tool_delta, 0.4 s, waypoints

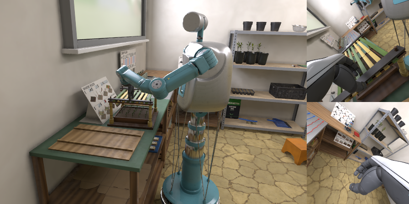R 469 366 2198, -1 100 1, 67 0 74, 26, tips 15 26 125, 21 67 126, 4 67 125. L -144 436 1390, 3 100 2, -12 2 -99, 30, tips 15 -25 125, 21 -69 125, 4 -70 125. Base. Camera 1456, 1 32 95, 100 -3 0

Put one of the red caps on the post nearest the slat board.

R547417521500500461499t500499500i500501500m500500500 L506539449501499469499t500500500i500501500m500502500 B500501500
